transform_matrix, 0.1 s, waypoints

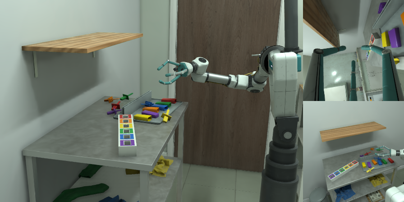R 598 -192 218, 62 78 -7, -52 34 -78, 60, tips 0 -36 200, 32 18 200, -32 18 200. Base. Camera 292 1532 567, 20 -94 -27, -98 -21 1
matrix: 0.590 -0.521 0.617 0.598 -0.521 0.338 0.784 -0.192 -0.617 -0.784 -0.072 0.218; gripper: 0.060; thumb: 0.000 -0.036 0.200; index: 0.032 0.018 0.200; middle: -0.032 0.018 0.200
base: 0.000 0.000 0.000

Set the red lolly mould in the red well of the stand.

matrix: 0.175 -0.592 0.787 0.643 -0.396 0.690 0.607 -0.209 -0.902 -0.417 -0.113 0.202; gripper: 0.057; thumb: 0.000 -0.036 0.199; index: 0.031 0.018 0.199; middle: -0.031 0.018 0.200
